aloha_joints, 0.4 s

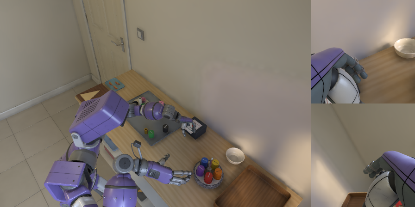R joints 109 52 -47 136 -126 97 -48, 469 -122 516, 60 63 -49, 74 -67 4, 96, tips 15 -12 123, 21 106 124, 4 106 125, -13 107 122. L joints 41 50 -12 108 33 -77 67, 545 338 159, 23 -29 -93, -79 -62 0, 52, tips 15 -13 125, 24 -80 126, 6 -80 125, -10 -40 66. Torso joints 477. Base. Camera 444 -614 1324, -8 72 -69, 100 9 -2
[0.718, 0.866, -0.215, 1.881, 0.577, -1.337, 1.166, 0.54, 0.015, -0.013, 0.125, 0.024, -0.080, 0.126, 0.006, -0.080, 0.125, -0.010, -0.040, 0.066, 1.910, 0.915, -0.812, 2.376, -2.193, 1.688, -0.843, 1.00, 0.015, -0.012, 0.123, 0.021, 0.106, 0.124, 0.004, 0.106, 0.125, -0.013, 0.107, 0.122, 0.477, 0.000, 0.000, 0.000]

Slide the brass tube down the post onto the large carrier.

[0.213, 1.065, 0.177, 2.011, 0.726, -1.163, 1.178, 0.54, 0.015, -0.013, 0.125, 0.024, -0.080, 0.126, 0.006, -0.080, 0.125, -0.010, -0.040, 0.066, 1.913, 0.914, -0.812, 2.376, -2.192, 1.691, -0.843, 1.00, 0.015, -0.012, 0.123, 0.021, 0.106, 0.124, 0.004, 0.106, 0.125, -0.013, 0.107, 0.122, 0.476, 0.000, 0.000, 0.000]
